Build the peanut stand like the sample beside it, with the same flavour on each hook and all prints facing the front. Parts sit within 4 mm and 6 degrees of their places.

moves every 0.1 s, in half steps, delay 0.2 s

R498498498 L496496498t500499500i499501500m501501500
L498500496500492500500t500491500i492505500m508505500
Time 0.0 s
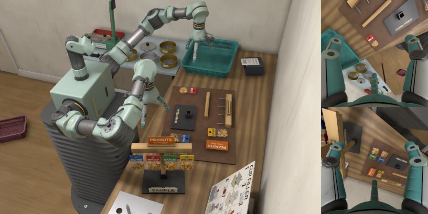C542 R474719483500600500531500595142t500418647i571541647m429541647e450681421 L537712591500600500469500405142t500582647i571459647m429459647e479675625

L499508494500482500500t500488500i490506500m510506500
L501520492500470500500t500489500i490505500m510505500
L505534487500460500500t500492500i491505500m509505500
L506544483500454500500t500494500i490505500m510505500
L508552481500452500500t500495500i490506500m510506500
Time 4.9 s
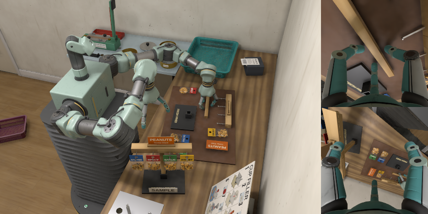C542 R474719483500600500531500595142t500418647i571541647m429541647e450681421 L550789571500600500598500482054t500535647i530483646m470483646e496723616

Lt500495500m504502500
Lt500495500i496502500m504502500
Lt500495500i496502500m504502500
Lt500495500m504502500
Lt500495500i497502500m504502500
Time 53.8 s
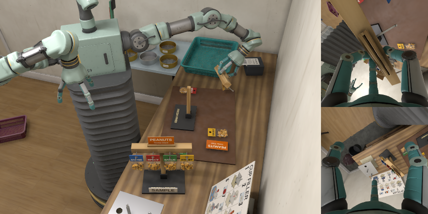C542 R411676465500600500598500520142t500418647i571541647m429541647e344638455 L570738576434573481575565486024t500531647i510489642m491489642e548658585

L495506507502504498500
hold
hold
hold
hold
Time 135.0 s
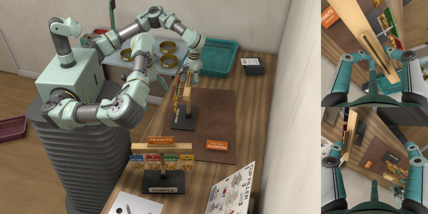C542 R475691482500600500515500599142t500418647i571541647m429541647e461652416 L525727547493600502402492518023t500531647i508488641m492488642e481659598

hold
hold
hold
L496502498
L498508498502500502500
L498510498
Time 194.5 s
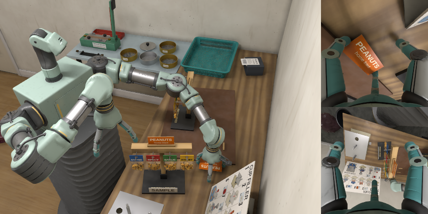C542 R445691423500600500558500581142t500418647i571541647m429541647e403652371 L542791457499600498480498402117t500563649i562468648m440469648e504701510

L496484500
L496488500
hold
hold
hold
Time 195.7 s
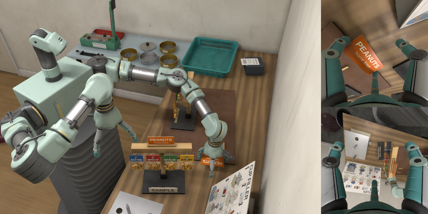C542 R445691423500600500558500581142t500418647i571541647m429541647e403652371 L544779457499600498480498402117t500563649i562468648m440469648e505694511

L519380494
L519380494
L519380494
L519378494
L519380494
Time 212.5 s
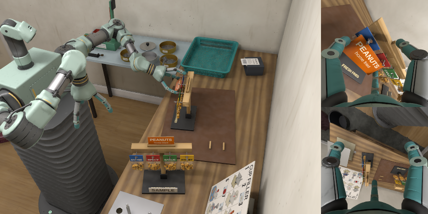C542 R417691459500600500543500590142t500418647i571541647m429541647e384653400 L509741568590541484539409491117t500563649i562468648m440469648e421690632

hold
L494498499
hold
hold
hold
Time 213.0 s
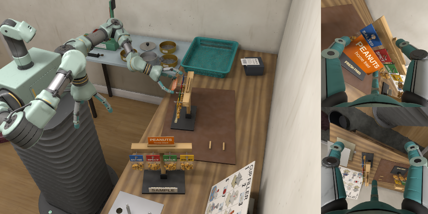C542 R417691459500600500543500590142t500418647i571541647m429541647e384653400 L505741569590540484539409491117t500563649i562468648m440469648e418690634

L504496500500498500500
L512496499
L522496496
L527494493
L531494493e526494483
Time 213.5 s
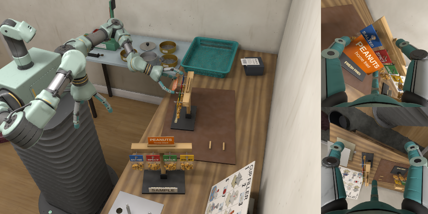C542 R417691459500600500543500590142t500418647i571541647m429541647e384653400 L506741569590541484540409491117t500563649i562468648m440469648e419690634

L529494493e526494483
L524496496e523494486
L516496494e519496488
L510496497
L502496498
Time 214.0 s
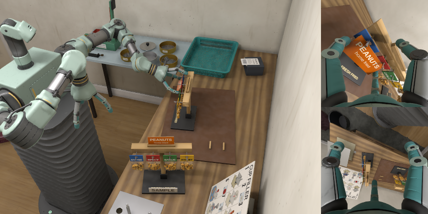C542 R417691459500600500543500590142t500418647i571541647m429541647e384653400 L512741568590541485540409491117t500563649i562468648m440469648e423690631

L490496501
L474496503
L454496507
L438498506
L433498491
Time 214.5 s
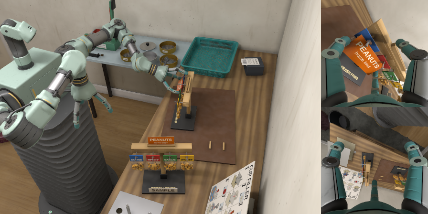C542 R417691459500600500543500590142t500418647i571541647m429541647e384653400 L511741568590541485540409491117t500563649i562468648m440469648e423689631

L436500466
L449498431
L464498403
L472498384
L475498376e605502407
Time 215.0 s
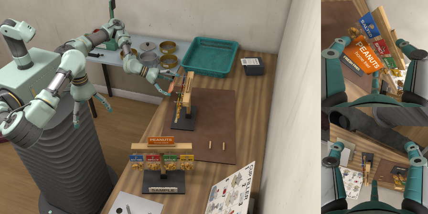C542 R416691459500600500543500590142t500418647i571541647m429541647e384653400 L500742562590540485539409491117t500563649i562468648m440469648e421690632

L474498382e599504402
L479496396e585502407
L494496422
L510494445
L523496468
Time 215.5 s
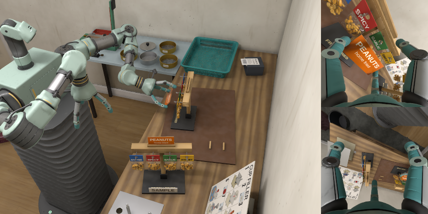C542 R417691459500600500543500590142t500418647i571541647m429541647e384653400 L496742539590541484540409491117t500563649i562468648m440469648e440691615

L528496481
L533496491
L533494493
L533494493
L531494493
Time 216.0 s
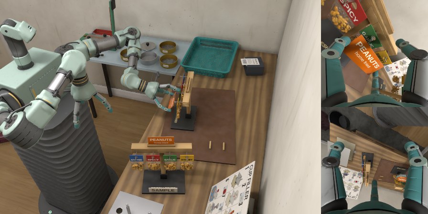C542 R417691459500600500543500590142t500418647i571541647m429541647e384653400 L501742533590541485540409491117t500563649i562468648m440469648e445691607

L523494494
L518496496
hold
hold
L488496499
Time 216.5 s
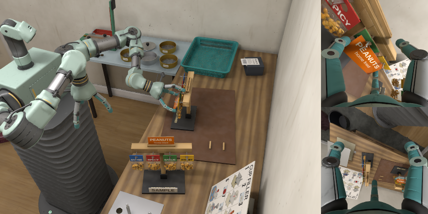C542 R417691459500600500543500590142t500418647i571541647m429541647e384653400 L507741532590541485540409491117t500563649i562468648m440469648e447690606

L474496503
L456498506
L447498509
L452498507
L468498503
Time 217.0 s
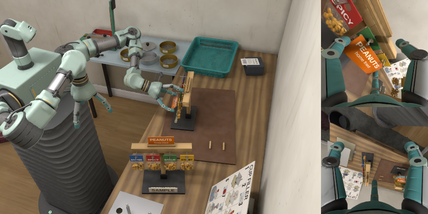C542 R417691459500600500543500590142t500418647i571541647m429541647e384653400 L503741533590541484540409491117t500563649i562468648m440469648e446691606

hold
hold
hold
hold
hold
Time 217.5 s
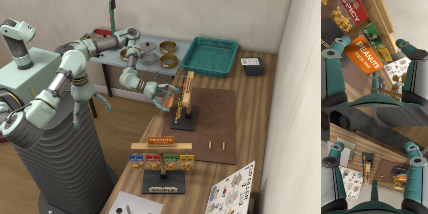C542 R417691459500600500543500590142t500418647i571541647m429541647e384653400 L498742533590541485540409491117t500563649i562468648m440469648e445692608

L493492507495504507500
L489488513489506515500
L486480524484510522500
L487476529481512526500
L490470537479514528500
L495468545477516530500
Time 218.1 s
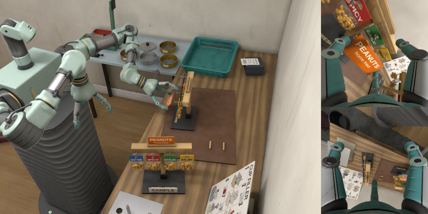C542 R417691459500600500543500590142t500418647i571541647m429541647e384653400 L497740536586547479547412495117t500563649i562468648m440469648e441690613

L503464550475516533500
L510462555473516535500
L516460557473518535500
L522460556473518533500
L526462554473518531500
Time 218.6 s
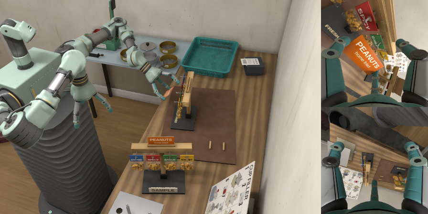C542 R417691459500600500543500590142t500418647i571541647m429541647e384653400 L497735546570561462566425502117t500563649i562468648m440469648e426686628

L529466549473516531500
L532470541475516531500
L531474533477514528500
L526482521480514522500
L519488512484510518500
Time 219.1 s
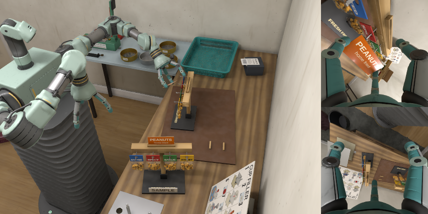C542 R417691459500600500543500590142t500418647i571541647m429541647e384653400 L502730555552566446581441506117t500563649i562468648m440469648e419686634

L513492505489506511500
L506494501495504507500
hold
L498496498
hold
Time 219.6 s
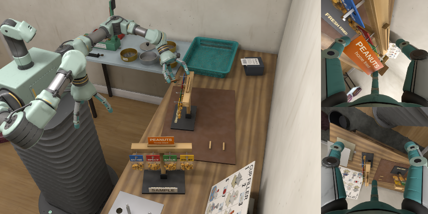C542 R417691459500600500543500590142t500418647i571541647m429541647e384653400 L507728558539565435588453506117t500563649i562468648m440469648e422685631

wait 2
L502498498
L508500497
L512502497
L514502499
L512502501
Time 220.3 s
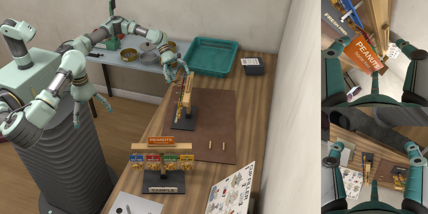C542 R417691459500600500543500590142t500418647i571541647m429541647e384653400 L508728558539565435588453505117t500563649i562468648m440469648e423685631

L510500503
L507498505
L505498506e509492491
L503498508
L501496508500500500500
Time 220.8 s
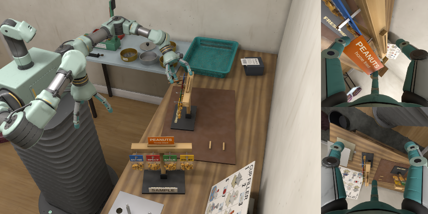C542 R417691459500600500543500590142t500418647i571541647m429541647e384653400 L511729559539566435588453505117t500563649i562468648m440469648e425684629

hold
L498496504
hold
L496496498
L487492495
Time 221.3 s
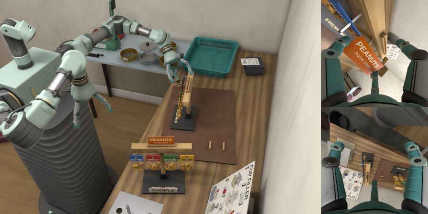C542 R417691459500600500543500590142t500418647i571541647m429541647e384653400 L512729560539566435588453505117t500563649i562468648m440469648e425683629

L479488490
L471482487
L464478480
L462478460
L463482437
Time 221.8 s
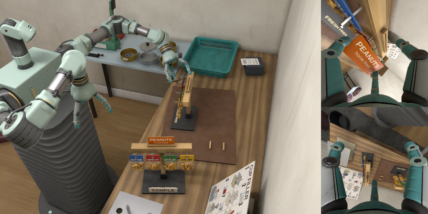C542 R417691459500600500543500590142t500418647i571541647m429541647e384653400 L509728559539566435588453505117t500563649i562468648m440469648e424684630

L472488418
L479494414
L489502427
L497506448
L499506470e522488480
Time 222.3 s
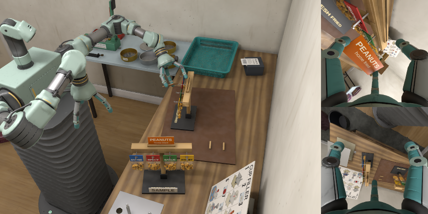C542 R417691459500600500543500590142t500418647i571541647m429541647e384653400 L503726546539566435588453505117t500563649i562468648m440469648e425683629

L500504484
hold
hold
hold
hold
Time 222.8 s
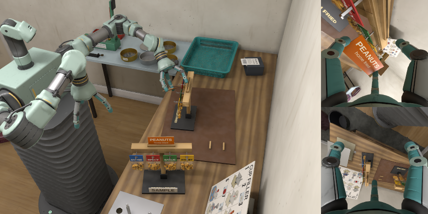C542 R417691459500600500543500590142t500418647i571541647m429541647e384653400 L504727540539566435588453505117t500563649i562468648m440469648e429681626

L504500500
L510504501
L514506501
L516504500
L514500501
L510500501
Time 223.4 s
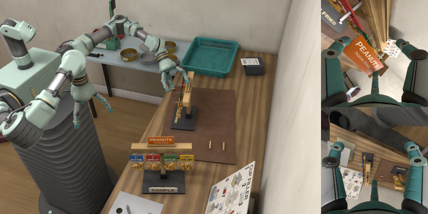C542 R417691459500600500543500590142t500418647i571541647m429541647e384653400 L506728540539566435588453505117t500563649i562468648m440469648e430681625

L506498503
L505498506
L503498508
L501498508
L499498508
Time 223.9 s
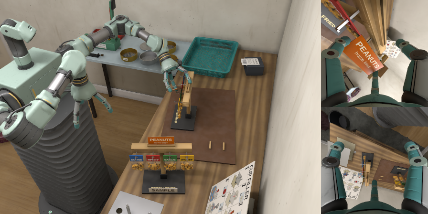C542 R417691459500600500543500590142t500418647i571541647m429541647e384653400 L508729541539566435588453505117t500563649i562468648m440469648e431681624

hold
L496496502
L494496499
L487492493
L479488490
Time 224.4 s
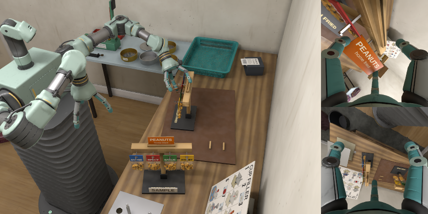C542 R417691459500600500543500590142t500418647i571541647m429541647e384653400 L509729543539566435588453505117t500563649i562468648m440469648e431681624

L470482485
L464478480
L462478460
L464484439
L470490421e533476467
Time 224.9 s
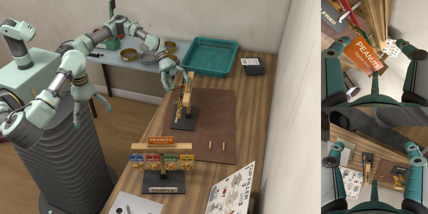C542 R417691459500600500543500590142t500418647i571541647m429541647e384653400 L504727540539566435588453505117t500563649i562468648m440469648e429681625

L479496416
L489502427
L499506446
L509510467
L516510484
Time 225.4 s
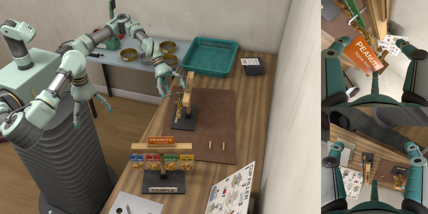C542 R417691459500600500543500590142t500418647i571541647m429541647e384653400 L500726525539566435588453505117t500563649i562468648m440469648e434677620

L518508494
L516504498
L512502501
L510500503
L507500505
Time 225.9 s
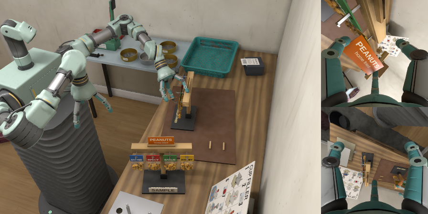C542 R417691459500600500543500590142t500418647i571541647m429541647e384653400 L504729523539566435588453505117t500563649i562468648m440469648e438677616

L505500506
L503498508
L501498508
L499496508
hold
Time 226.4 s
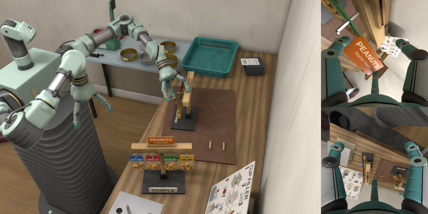C542 R417691459500600500543500590142t500418647i571541647m429541647e384653400 L506729524539566435588453505117t500563649i562468648m440469648e438677616

hold
L494496499
L487494493
L479490490
L468482485
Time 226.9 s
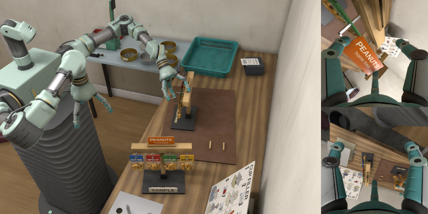C542 R417691459500600500543500590142t500418647i571541647m429541647e384653400 L506729525539566435588453505117t500563649i562468648m440469648e438678616

L462478480
L460478460
L462484440
L468490421500502500500e535472452
L477496416
